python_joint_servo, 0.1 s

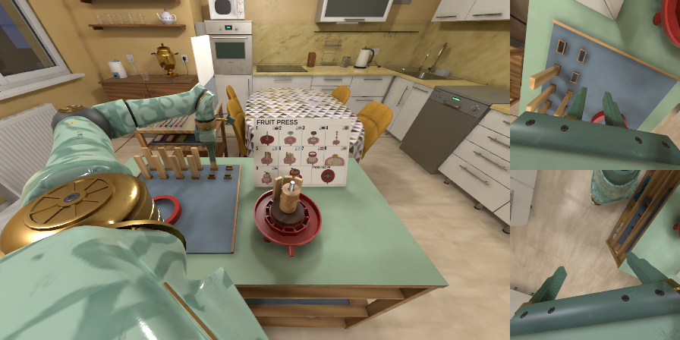R joints 132 59 -93 115 -112 133 -170, 390 -271 378, 0 0 -100, 0 100 0, 110. L joints 96 96 -90 95 -124 107 -65, 357 587 179, 0 0 -100, -51 -86 0, 30. Torso joints 308. Base. Head 50 40. Camera 133 65 563, 49 59 -64, 76 -64 0
right.servo_j([2.305, 1.030, -1.631, 2.011, -1.952, 2.323, -2.962])
right.gripper.move(0.110)
left.servo_j([1.682, 1.672, -1.569, 1.661, -2.162, 1.868, -1.140])
left.gripper.move(0.030)
torso.move(0.308)
base.move(0.000, 0.000, 0.000)
head.move(0.871, 0.698)

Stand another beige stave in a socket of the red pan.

left.servo_j([1.644, 1.708, -1.553, 1.525, -2.138, 1.840, -1.360])
